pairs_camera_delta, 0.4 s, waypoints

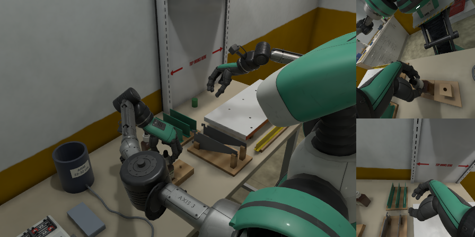R 135 -103 1148, -42 85 31, -44 -49 75, 30, tips 15 24 125, 24 69 125, 7 69 125, -10 40 66, -21 39 59. L -40 124 978, 4 82 57, -99 -6 15, 24, tips 14 -28 125, 24 -66 125, 6 -66 125, -10 -43 56, -22 -41 51. Base. Camera 767, -3 -83 -56

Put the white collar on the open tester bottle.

R: position x=+1 y=-1 z=-1 rotation rx=+0.2 ry=-0.2 rz=-0.3 grip=+1 thumb thumb_x=+0 thumb_y=-1 thumb_z=+0 index index_x=+0 index_y=+1 index_z=+1 middle middle_x=+0 middle_y=+0 middle_z=+0 ring ring_x=+0 ring_y=+0 ring_z=+0 little little_x=-1 little_y=+0 little_z=+0 | L: rotation rx=-0.3 ry=-0.2 rz=+0.5 grip=+6 thumb thumb_x=+0 thumb_y=+3 thumb_z=+0 index index_x=+1 index_y=-3 index_z=+0 middle middle_x=+0 middle_y=-3 middle_z=+0 ring ring_x=+0 ring_y=+1 ring_z=+1 little little_x=+0 little_y=+0 little_z=+1 | base forward=+0 left=+0 turn_left=+0.0
